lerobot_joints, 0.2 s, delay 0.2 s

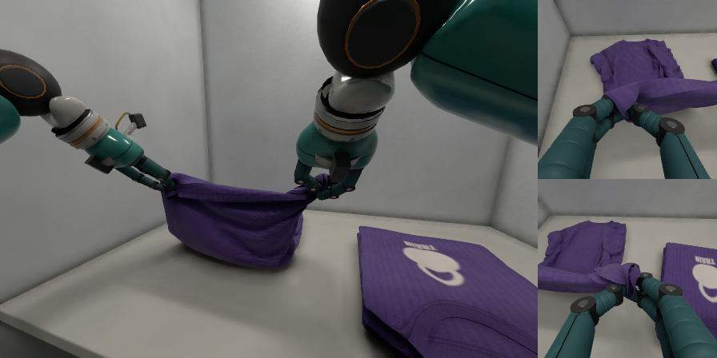R joints 71 34 -53 121 25 -107 169, 510 -55 223, 76 -3 -65, -4 -100 0, 0, tips 0 -3 145, 12 4 147, -12 2 146. L joints 37 38 3 112 -136 86 -84, 572 271 213, 71 -26 -65, -34 -94 1, 0, tips 0 5 146, 12 -4 148, -12 -6 147. Torso joints 480. Base. Head 5 10. Camera 201 8 292, 98 9 -17, 9 -100 0
{"right_j1.pos": 71.4, "right_j2.pos": 34.1, "right_j3.pos": -52.9, "right_j4.pos": 120.9, "right_j5.pos": 25.3, "right_j6.pos": -106.9, "right_j7.pos": 168.9, "right_grip.pos": 0, "right_thumb_x.pos": 0.0, "right_thumb_y.pos": -3.1, "right_thumb_z.pos": 145.4, "right_index_x.pos": 11.5, "right_index_y.pos": 4.4, "right_index_z.pos": 147.5, "right_middle_x.pos": -11.5, "right_middle_y.pos": 2.1, "right_middle_z.pos": 146.5, "left_j1.pos": 37.2, "left_j2.pos": 37.6, "left_j3.pos": 3.4, "left_j4.pos": 111.9, "left_j5.pos": -135.7, "left_j6.pos": 86.0, "left_j7.pos": -84.4, "left_grip.pos": 0, "left_thumb_x.pos": 0.0, "left_thumb_y.pos": 4.8, "left_thumb_z.pos": 146.4, "left_index_x.pos": 11.5, "left_index_y.pos": -4.0, "left_index_z.pos": 147.8, "left_middle_x.pos": -11.5, "left_middle_y.pos": -6.1, "left_middle_z.pos": 147.1, "t1.pos": 480.4, "forward.pos": 0.0, "left.pos": 0.0, "turn_left.pos": 0.0, "pan.pos": 5.0, "tilt.pos": 10.0}

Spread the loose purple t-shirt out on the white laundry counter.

{"right_j1.pos": 71.3, "right_j2.pos": 34.0, "right_j3.pos": -53.1, "right_j4.pos": 120.8, "right_j5.pos": 25.3, "right_j6.pos": -107.0, "right_j7.pos": 169.0, "right_grip.pos": 0, "right_thumb_x.pos": 0.0, "right_thumb_y.pos": 27.6, "right_thumb_z.pos": 123.8, "right_index_x.pos": 11.5, "right_index_y.pos": -22.5, "right_index_z.pos": 130.9, "right_middle_x.pos": -11.5, "right_middle_y.pos": -22.3, "right_middle_z.pos": 131.0, "left_j1.pos": 37.1, "left_j2.pos": 37.6, "left_j3.pos": 3.4, "left_j4.pos": 111.9, "left_j5.pos": -135.7, "left_j6.pos": 86.0, "left_j7.pos": -84.4, "left_grip.pos": 0, "left_thumb_x.pos": 0.0, "left_thumb_y.pos": -28.9, "left_thumb_z.pos": 122.6, "left_index_x.pos": 11.5, "left_index_y.pos": 23.3, "left_index_z.pos": 131.0, "left_middle_x.pos": -11.5, "left_middle_y.pos": 20.3, "left_middle_z.pos": 131.7, "t1.pos": 480.4, "forward.pos": 0.1, "left.pos": 0.0, "turn_left.pos": 0.0, "pan.pos": 5.1, "tilt.pos": 9.9}
